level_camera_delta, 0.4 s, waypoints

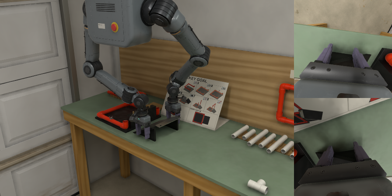R 132 839 1786, 0 100 1, 68 0 -73, 64. L -57 840 1610, 0 100 -1, -67 0 74, 64. Base. Camera 873, -1 36 93, 100 4 0

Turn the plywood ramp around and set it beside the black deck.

R490496493500500501499 L509496509500499500501 B500500500
